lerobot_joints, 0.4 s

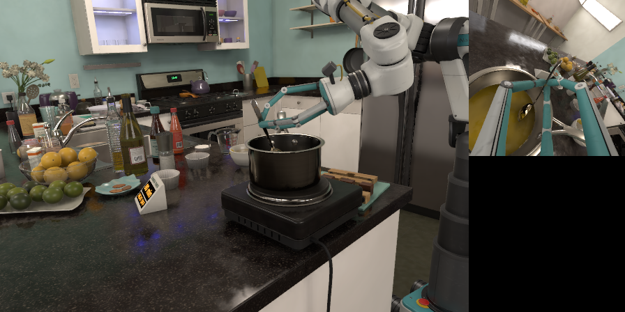R joints 115 7 -123 90 -128 94 19, 711 -113 225, 75 -57 -35, -54 -82 19, 0, tips 0 -8 198, 3 2 198, -3 2 199. Torso joints 407. Base. Camera 1134 529 371, -45 -85 -28, -87 48 -5
{"j1.pos": 115.0, "j2.pos": 7.3, "j3.pos": -122.8, "j4.pos": 89.8, "j5.pos": -127.7, "j6.pos": 94.5, "j7.pos": 19.1, "grip.pos": 0, "thumb_x.pos": 0.0, "thumb_y.pos": -8.1, "thumb_z.pos": 197.7, "index_x.pos": 3.4, "index_y.pos": 1.6, "index_z.pos": 198.4, "middle_x.pos": -3.4, "middle_y.pos": 2.0, "middle_z.pos": 198.6, "t1.pos": 406.8, "forward.pos": 0.0, "left.pos": 0.0, "turn_left.pos": 0.0}

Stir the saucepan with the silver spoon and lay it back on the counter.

{"j1.pos": 114.9, "j2.pos": 7.0, "j3.pos": -123.0, "j4.pos": 89.7, "j5.pos": -128.3, "j6.pos": 94.6, "j7.pos": 19.7, "grip.pos": 24, "thumb_x.pos": 0.0, "thumb_y.pos": 15.2, "thumb_z.pos": 187.8, "index_x.pos": -28.4, "index_y.pos": -16.5, "index_z.pos": 180.0, "middle_x.pos": 28.0, "middle_y.pos": -16.0, "middle_z.pos": 180.2, "t1.pos": 406.8, "forward.pos": 0.1, "left.pos": -0.1, "turn_left.pos": 0.0}
